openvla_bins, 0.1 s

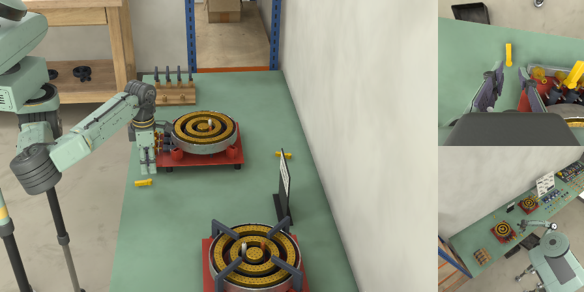R -216 57 1603, 2 83 56, -18 -55 81, 30. Base. Camera 1005, -1 -83 -56

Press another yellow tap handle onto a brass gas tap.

128 133 131 128 128 128 63 128 128 128
